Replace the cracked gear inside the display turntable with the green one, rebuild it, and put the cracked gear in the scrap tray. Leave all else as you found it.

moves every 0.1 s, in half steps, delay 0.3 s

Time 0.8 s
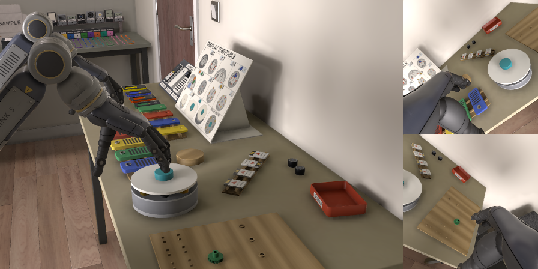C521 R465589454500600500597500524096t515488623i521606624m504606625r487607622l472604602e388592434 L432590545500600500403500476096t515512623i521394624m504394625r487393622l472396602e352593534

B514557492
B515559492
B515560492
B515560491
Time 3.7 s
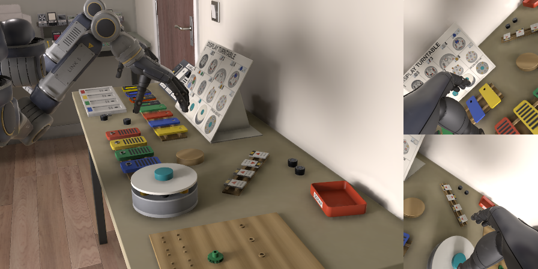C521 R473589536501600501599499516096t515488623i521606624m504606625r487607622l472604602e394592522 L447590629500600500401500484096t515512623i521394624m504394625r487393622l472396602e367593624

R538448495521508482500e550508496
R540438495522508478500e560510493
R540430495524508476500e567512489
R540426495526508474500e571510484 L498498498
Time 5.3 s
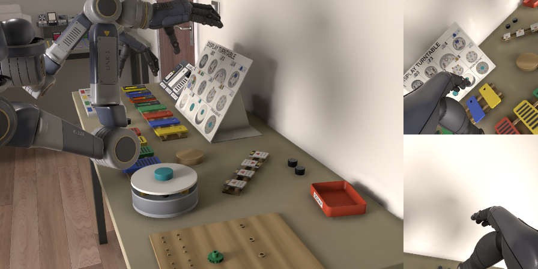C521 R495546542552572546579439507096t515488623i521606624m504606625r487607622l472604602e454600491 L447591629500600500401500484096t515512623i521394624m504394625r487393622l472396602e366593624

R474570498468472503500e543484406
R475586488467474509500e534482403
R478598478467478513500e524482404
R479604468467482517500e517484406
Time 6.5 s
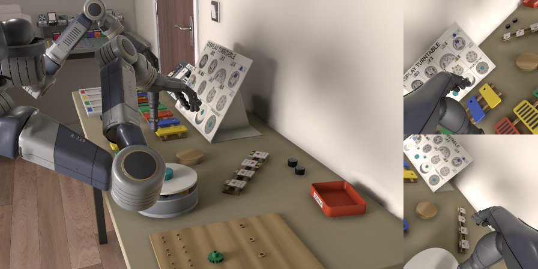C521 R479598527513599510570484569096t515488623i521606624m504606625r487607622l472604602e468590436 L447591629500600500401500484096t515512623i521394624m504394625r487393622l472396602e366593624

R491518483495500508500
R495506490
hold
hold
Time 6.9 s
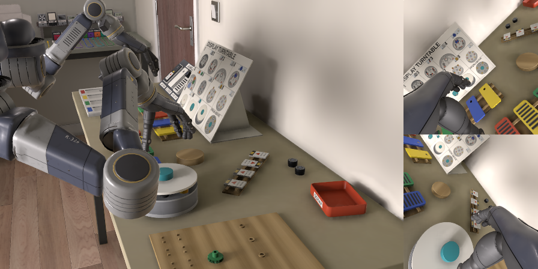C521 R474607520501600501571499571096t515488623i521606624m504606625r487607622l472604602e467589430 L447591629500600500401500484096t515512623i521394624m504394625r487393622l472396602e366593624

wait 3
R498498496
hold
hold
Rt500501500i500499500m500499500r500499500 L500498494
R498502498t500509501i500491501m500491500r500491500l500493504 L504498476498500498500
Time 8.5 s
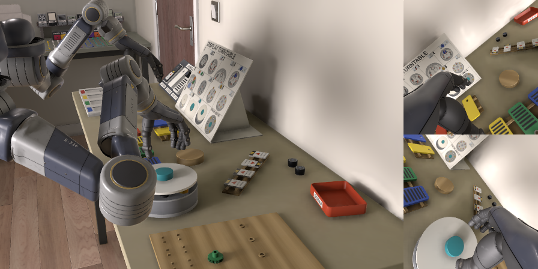C521 R474611519500600500571500571066t515508625i521588626m504591625r488588622l472591609e466591429 L453590602503599489402500480096t515512623i521394624m504394625r487393622l472396602e375594625

R498514496 L524498394486496497500e567478509
R500512498t500491500 L524500394488496497500e579480504
R500510498 L524502396488496495500e582480498
R498508498 L522510402488496495500e578490492
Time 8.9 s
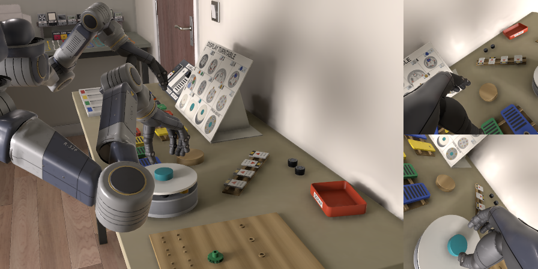C521 R474615519500600500571500571059t515511624i521584626m504587625r488587622l473589609e464594428 L459590579505598479402500478096t515512623i521394624m504394625r487393622l472396602e385587628

R496506498 L519526412488496497500e569502485
L515554431490498499500e541530481
L510582449494498498500e511556481
L506596469496498498500e482580475
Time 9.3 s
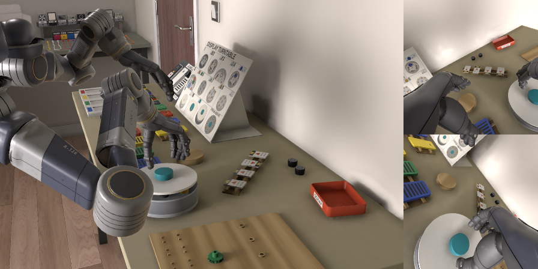C521 R474617519500600500571500571063t515507624i521586626m504587625r488587622l473589609e464595427 L464594557508595471403500475096t515512623i521394624m504394625r487393622l472396602e402585626

L501596482e462586473
L497576490498500498500e454562480
L498552496
L498526498
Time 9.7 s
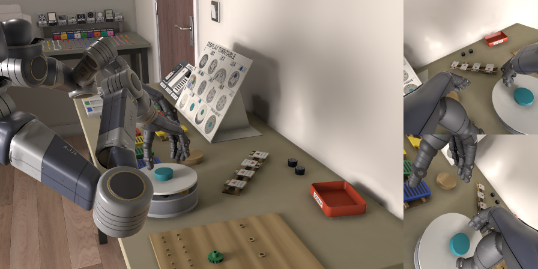C521 R474617519500600500571500571063t515507624i521586626m504587625r488587622l473589609e464595427 L466613549508594467403500474096t515512623i521394624m504394625r487393622l472396602e400600621

R500500498 L500508500
hold
hold
hold
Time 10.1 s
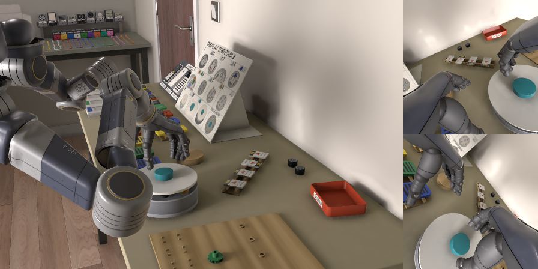C521 R474617519500600500571500571063t515507624i521586626m504587625r488587622l473589609e464595427 L465621549509594467403500474096t515512623i521394624m504394625r487393622l472396602e395605619

hold
L496498498
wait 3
R498510500
R498524502498502500500
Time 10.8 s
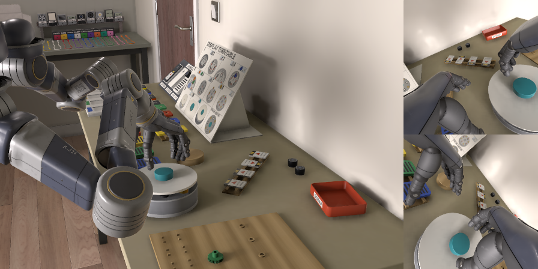C521 R474617519500600500571500571063t515507624i521586626m504587625r488587622l473589609e464595427 L465621549509594467403500474096t515512623i521394624m504394625r487393622l472396602e395605619

R498528502
R498526500500500500500
R498522498
R498518498
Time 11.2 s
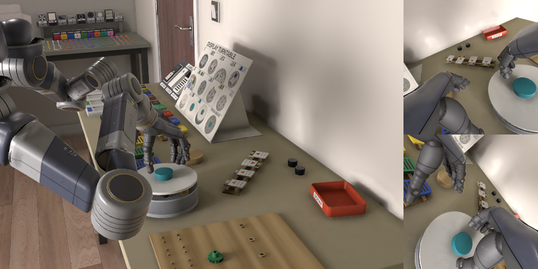C521 R474621520500600499571501570063t515507624i521586626m504587625r488587622l473589609e463597428 L465621549509594467403500474096t515512623i521394624m504394625r487393622l472396602e395605619

hold
hold
hold
Rt500505500i500496500m500495500r500495500l500496500
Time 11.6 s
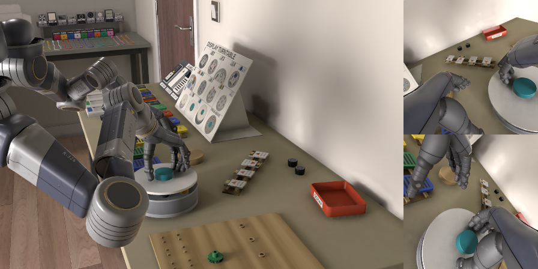C521 R474625519500600499571501570063t515507624i521586626m504587625r488587622l473589609e461600427 L465621549509594467403500474096t515512623i521394624m504394625r487393622l472396602e395605619

R498500498
Ri500496500m500495500r500495500
Rt500504500i500496500m500495500r500495500l500497500
Rt500504500i500495500m500495500r500495500l500496500
Rt500504500i500495500m500495500r500495500l500496500
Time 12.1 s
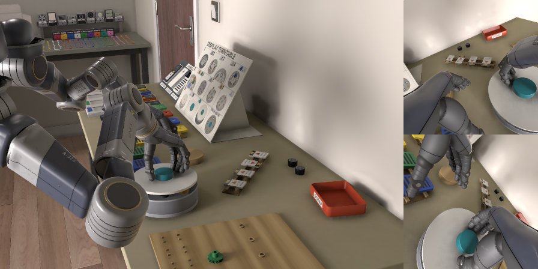C521 R474625519500600499571501570055t515512625i521582626m504582625r488582622l473585609e461600427 L465621549509594467403500474096t515512623i521394624m504394625r487393622l472396602e395605619

Rt500504500i500495500m500495500r500495500l500496500
Rt500504500i500494500m500495500r500495500l500496500
Rt500504500i500494500m500495500r500495500l500496500
Rt500499500i500499500m500498500r500495500l500496500
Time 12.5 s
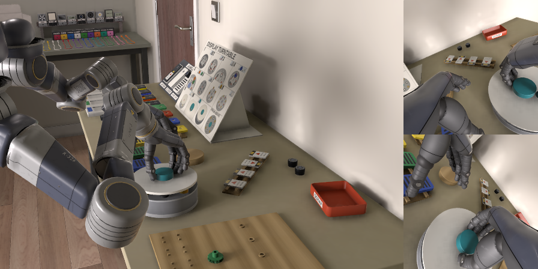C521 R474625519500600499571501570045t515516625i521576626m504576625r488577622l473580609e461600427 L465621549509594467403500474096t515512623i521394624m504394625r487393622l472396602e395605619

Rt501515497i500491498m500496499r500495500l500493500
Rt502532491i499483495m500492497
Rt504544484i499476493m500488496
Rt504542484
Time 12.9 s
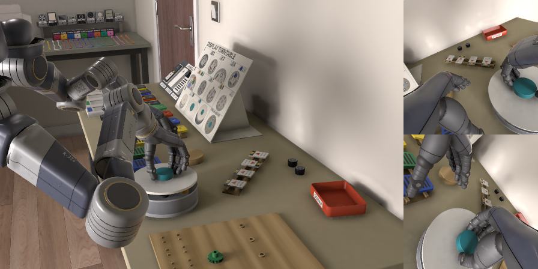C521 R474625520500600499571500570041t515517625i521574626m504574626r488570622l472574609e461600427 L465621549509594467403500474096t515512623i521394624m504394625r487393622l472396602e395605619

R500494498t505542484i499475493m501486496r500498500l500497500
R500490500
R502484500i499474492m501485495r500498500e508486501
R500480500
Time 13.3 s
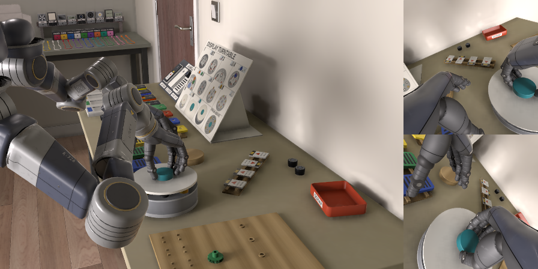C521 R474625519500600499571501571038t515521624i521574626m504574626r488568622l472570609e461600427 L465621549509594467403500474096t515512623i521394624m504394625r487393622l472396602e395605619

R500478498
R498484500
R498490498
R498496498
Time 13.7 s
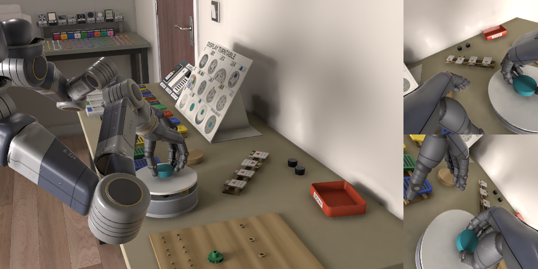C521 R474622519500600500571500570038t516520624i521573626m504573626r488566622l472568610e462597427 L465620549509594467403500474096t515512623i521394624m504394625r487393622l472396602e395605619

R498498498
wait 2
R509488493t503536487i499478494m501487496
R525480484500504500500t502532489i499480494m501488496
R550482468500508500500t502529491i499481495m501489496
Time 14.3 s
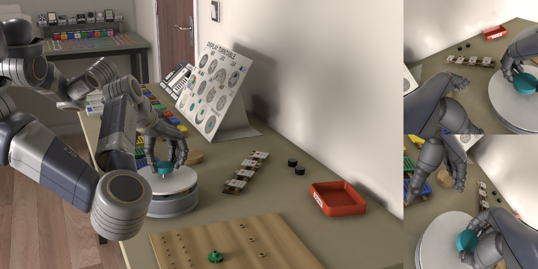C521 R474621519500600499571501570038t516520624i521573626m504573626r488566622l472568610e463597427 L465621549509594467403500474096t515512623i521394624m504394625r487393622l472396602e395605619

R571488454500510500500t502528492i499482495m500490497
R586494447500510500500t502526493i499483496e485492459
R590498447500512500500t502525493e485494461
R590498447500512498500i499484496m501491497e488494471
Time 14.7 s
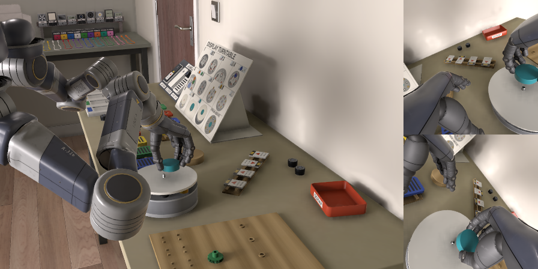C521 R482618515500600499574501568038t515520624i521573626m504573625r488566622l472568610e462595423 L465621549509594467403500474096t515512623i521394624m504394625r487393622l472396602e395605619

R590498445500512498500t501524494e490494479 L498498500
R590498445500512500500t501523494e495492484
R590498447500512500500e499490490
R590500447500512498500i500485497e502490494
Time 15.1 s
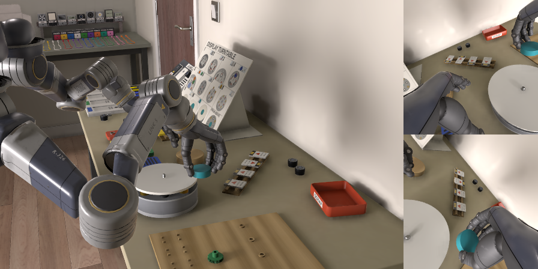C521 R502617503500600499579501561038t516520624i521574626m504573625r488566622l472568610e459594416 L465621549509594467403500474096t515512623i521394624m504394625r487393622l472396602e395605619

R588504447500512498500e504490500
R578518452500512498500e504498506
R567536459500510498500e501510508
R544560472e495524508
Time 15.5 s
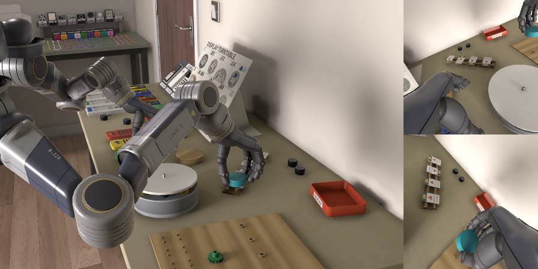C521 R522618491499600499584501554039t515520624i521573626m504573625r488566622l472568610e459591415 L465620549509594467403500474096t515512623i521394624m504394625r487393622l472396602e395605619

R523578486502502500500e489534507
R506578496e487536507
R500566498500502498500e486530505
R496544500
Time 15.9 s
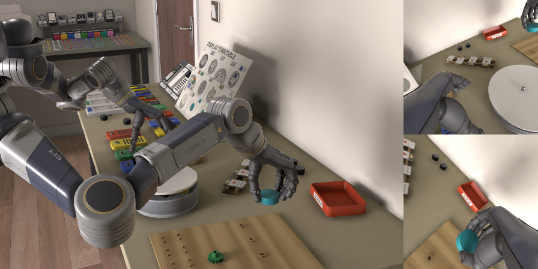C521 R535628483499600500587501549039t515520624i522573626m504573625r488566622l472568610e458596416 L465620549509594467403500474096t515512623i521394624m504394625r487393622l472396602e395605619

R496526500
R498512500
hold
hold
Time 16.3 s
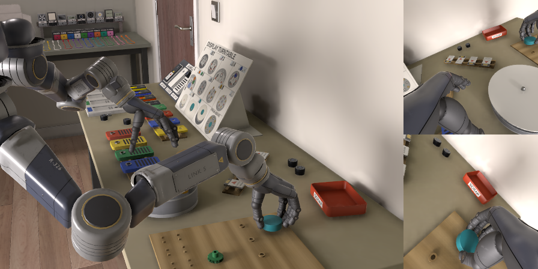C521 R535641483500600500588500548039t515520624i522573626m504573625r488566622l472568610e456601417 L465620549509594467403500474096t515512623i521394624m504394625r487393622l472396602e395605619

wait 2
Rt501511498i499492499m500496499
R498496500t500501500i500499500m500499500
Rt500499500i500501500m500501500r500502500l500502500
R498496500t500498500i500503500m500503500r500503500l500503500
R498494498t500497500i500504500m500504500r500505500l500505500
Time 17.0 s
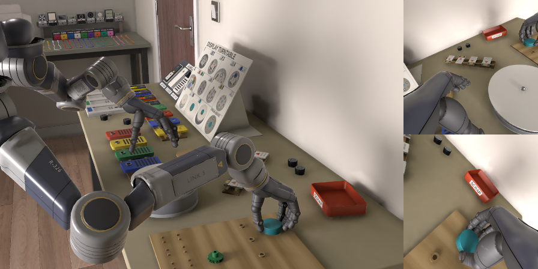C521 R536642483500600500588500548039t515519624i522574626m504574625r488566622l472568610e456601417 L465620549509594467403500474096t515512623i521394624m504394625r487393622l472396602e395605619

R498488498t500493500i500508500m500508500r500512500l500512500
R498474498t500486500i500514500m500515500r500516501l499521499
R498458500t500480500i499520500m500521500r500522501l499525496
R498438500t500477499i499523498m500524500r500525500l500521493
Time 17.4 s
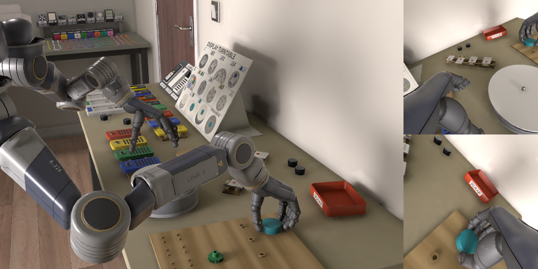C521 R535641483500600500588500548046t515516624i522577626m504577626r488570622l472572610e456600417 L465620549509594467403500474096t515512623i521394624m504394625r487393622l472396602e395605619

R492426503r500519499
R474430506504502502500r500513499l501508496e509470489
R449446512508506503500r500507499
R423468518513510507500
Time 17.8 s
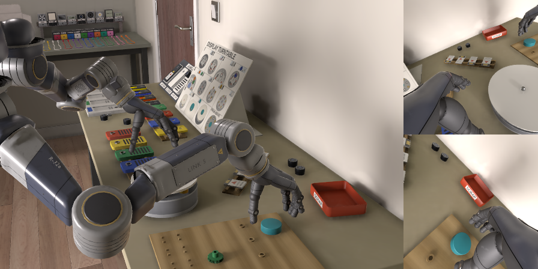C521 R535630483500600500588500548094t515493624i521602625m504602626r488597623l472598606e458596416 L465620549509594467403500474096t515512623i521394624m504394625r487393622l472396602e395605619

R404484524517512507500
R396494524517512507500e464536479
R394500524517512509500e465534483
R394502526517512509500
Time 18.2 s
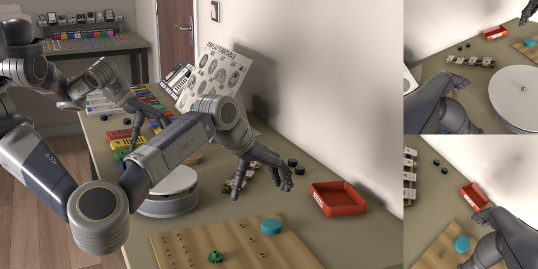C521 R523620486497600507590499543096t515488623i521606624m504607626r488607622l473603603e454597412 L465620549509594467403500474096t515512623i521394624m504394625r487393622l472396602e395605619

R394500526517512509500
R396502526517512509500
R402504526517512509500e466540503
R423508518513508507500e472530502
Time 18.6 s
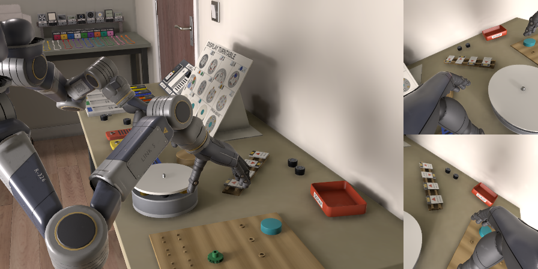C521 R499620493494598521594499534096t515488623i521606624m504607626r488607622l473603603e446606409 L465620549509594467403500474096t515512623i521394624m504394625r487393622l472396602e395605619

R449512512508506505500e476524504
R474508506
hold
hold
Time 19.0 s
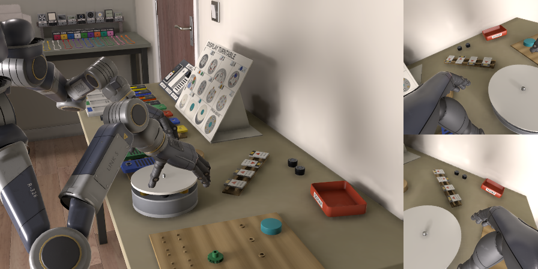C521 R481621498491594532596500526096t515488623i521606624m504607626r488607622l473604603e439614410 L465620549509594467403500474096t515512623i521394624m504394625r487393622l472396602e395605619

hold
hold
hold
Li499500500m500510500r500504501
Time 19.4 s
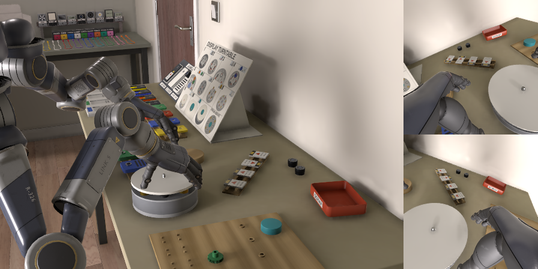C521 R479622499491594533597501525096t515488623i521606624m504607626r488607622l473604603e438614410 L465620549509594467403500474096t515512623i521394624m504394625r487393622l472396602e395605619

Li497500500m500534493r500524499l501512505
Li495500500m501555471r501558481l504543504
Li495500500m502550457r502561455l507563481
Lm502529460r503540449l506551455
Lm501509478l503524457
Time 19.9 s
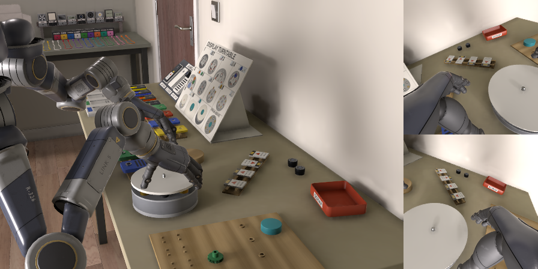C521 R479622499491594533597501526096t515488623i521606624m504607626r488607622l473604603e438614410 L465620549509594467403500474086t515512623i518394624m504428618r487420620l473411608e395605619

Lm501502492
Lm500500495l500500494
Lm500500496r500500496l500500496
hold
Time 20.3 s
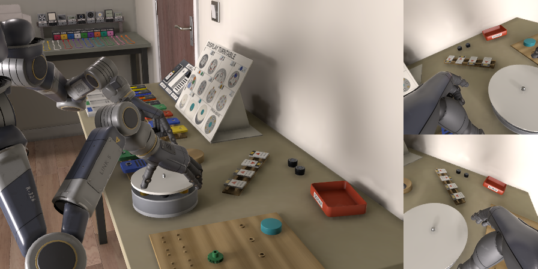C521 R479622499491594533597501526096t515488623i521606624m504607626r488607622l473604603e438614410 L465620549509594467403500474072t515512623i515395624m506456578r490460570l478461564e395605619

Rm500498500 Lr500500498
Ri498500500m500481498r500489501l500499501 Lr500500499
Ri496500500m501451483r500457494l501477507
Ri495500500m502442459r502436467l505447496
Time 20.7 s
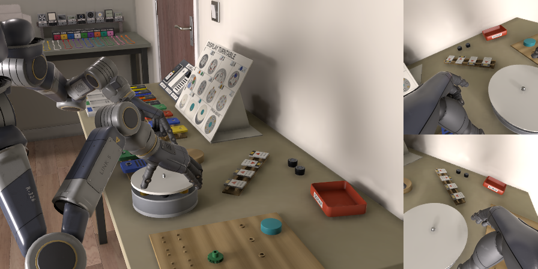C521 R479622499491594533597501526096t515488623i521606624m504606626r488607622l473604603e438614410 L465620549509594467403500474072t515512623i515395624m506456574r490460566l478461560e395605619

Ri496500500m502459453r502447447l507438469
Rr502475456l505459454
Rm501497486r501495478l502486462
Rm500499495r501500495l500501483
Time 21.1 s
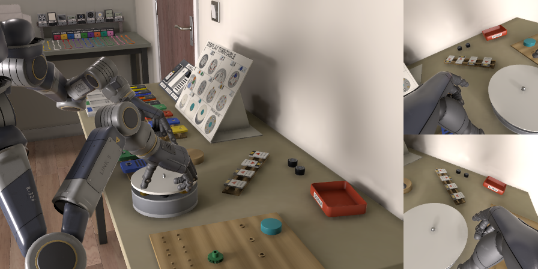C521 R479622499491594533597501526073t515488623i516605624m505547590r489544593l477552600e438614410 L465620549509594467403500474072t515512623i515395624m506456574r490460566l478461560e395605619

Rr500500498l500501494
Rr500501495l500501497
hold
hold
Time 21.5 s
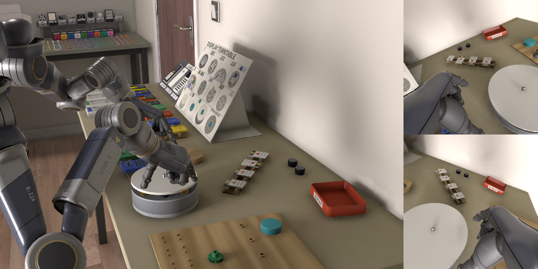C521 R479622499491594533597501526071t515488623i515606624m506544575r490540570l479539562e438614410 L465620549509594467403500474072t515512623i515395624m506456574r490460566l478461560e395605619

hold
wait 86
R498514504 L506508477
R496528506 L512518455
R498534504 L516526449
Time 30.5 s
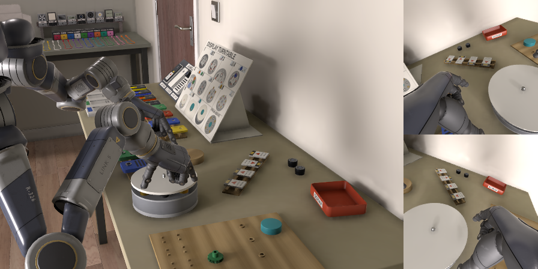C521 R479622499491594533597501526071t515488623i515606624m506544574r490540566l478539560e438614410 L465620549509594467403500474072t515512623i515395624m506456574r490460566l478461560e395605619

R498530502 L512530453
R496520504 L508530469e523508484
R495510508 L501528484
R493502513 L501518488500500500500
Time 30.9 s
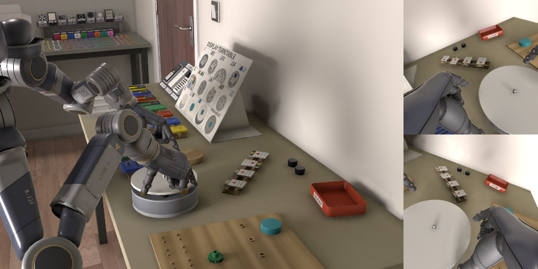C521 R479628500490594533597501526071t515488623i515606624m506544574r490540566l478539560e434618411 L468625540509594467403500474072t515512623i515395624m506456574r490460566l478461560e405608614

R493500515 L503506486
R495500512 L503500484
R495500510 L503498484
R495498508 L501498488
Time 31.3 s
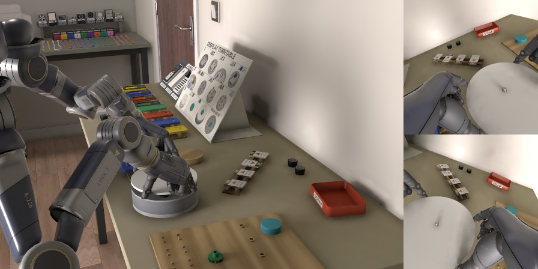C521 R478630502491594533597501526071t515488623i515606624m506544574r490540566l478539560e435619413 L469630536509594467403500474072t515512623i515395624m506456574r490460566l478461560e407610612

hold
Ri503499501 Lt505499501i504500501
Rt504500500i504499501
Ri504498501 Lt506498501i505501501
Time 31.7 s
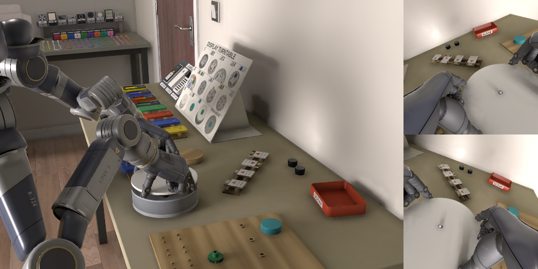C521 R478630504491594533597501525072t513488623i513606623m506544574r490540566l478539560e436619414 L470630534509594467404500474073t512513622i512394623m506456574r490460566l478461560e409610611

Ri505498501 Lt507498501
Rt505501501 Li505501501
R496496506 L499498492t507496502
R496494506 L501494492t507496502i505501501
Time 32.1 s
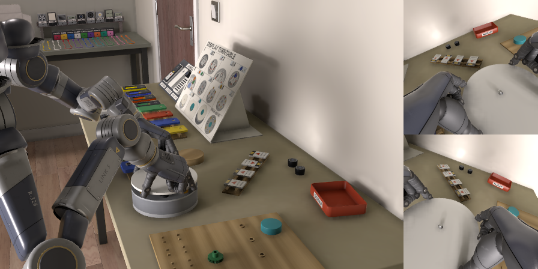C521 R478630503491594533597501525073t513487622i513606623m506544574r490540566l478539560e435619414 L470630534509594467404500473074t512514622i513394623m506456574r490460566l478461560e409610611

R496490504t506502501i505499501 L501490492i505501501
R496488504 L499488492t508495502
R496486506t506503501 L499484492t509495502i505501501
R494482506i505498501 L499482490t509495502
